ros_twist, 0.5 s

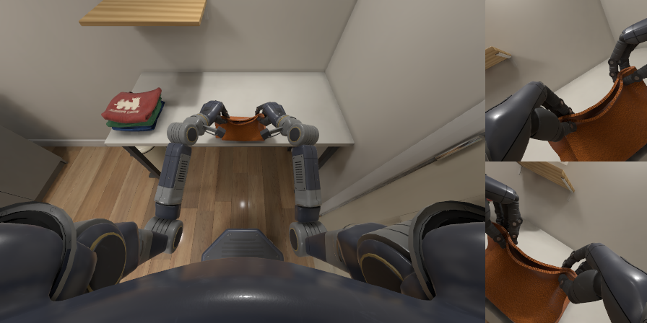R 583 -72 93, 42 33 -84, 84 21 50, 0, tips 20 50 119, 23 66 125, 2 46 125, -13 56 122, -28 83 109. L 589 70 96, 43 -33 -84, -84 21 -51, 0, tips 16 -35 126, 23 -51 126, 4 -51 127, -12 -44 120, -28 -49 109. Base. Head 0 60. Camera 100 0 584, 50 0 -87, 0 -100 0

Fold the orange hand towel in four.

right_twist: {linear: {x: 0.027, y: 0.000, z: -0.060}, angular: {x: -0.06, y: 0.16, z: -0.01}}
right_gripper: {position: 0.000}
right_thumb: {thumb_x: 0.000, thumb_y: 0.000, thumb_z: 0.000}
right_index: {index_x: 0.000, index_y: 0.000, index_z: 0.000}
right_middle: {middle_x: 0.000, middle_y: 0.000, middle_z: 0.000}
right_ring: {ring_x: 0.000, ring_y: 0.000, ring_z: 0.000}
right_little: {little_x: 0.000, little_y: 0.000, little_z: 0.000}
left_twist: {linear: {x: 0.028, y: -0.001, z: -0.061}, angular: {x: 0.05, y: 0.17, z: 0.01}}
left_gripper: {position: 0.000}
left_thumb: {thumb_x: 0.000, thumb_y: 0.000, thumb_z: 0.000}
left_index: {index_x: 0.000, index_y: 0.000, index_z: 0.000}
left_middle: {middle_x: 0.000, middle_y: 0.000, middle_z: 0.000}
left_ring: {ring_x: 0.000, ring_y: 0.000, ring_z: 0.000}
left_little: {little_x: 0.000, little_y: 0.000, little_z: 0.000}
cmd_vel: {linear: {x: 0.000, y: 0.000}, angular: {z: 0.000}}
head: {pan: 0.00, tilt: 0.00}
